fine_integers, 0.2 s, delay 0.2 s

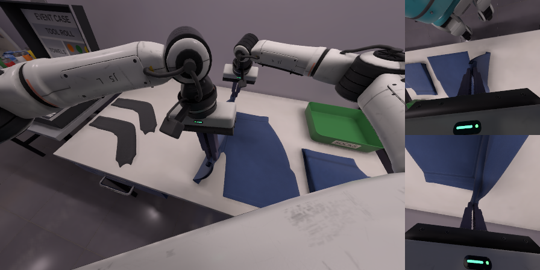R 659 -326 954, 35 -19 -92, 47 88 0, 5. L 321 -97 1024, -11 -17 -98, 52 83 -20, 7. Base. Head -15 52. Camera 143 -20 1360, 59 -16 -79, -26 -97 0
65860,-32616,95448,6718,26636,-1388,511,32093,-9698,102415,-8450,-29517,2987,678,0,0,0,-2628,9071

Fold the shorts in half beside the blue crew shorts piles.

64976,-34148,95526,6983,26725,-1441,662,30484,-12436,102587,-8364,-29308,3571,400,-21,0,0,-2626,9071
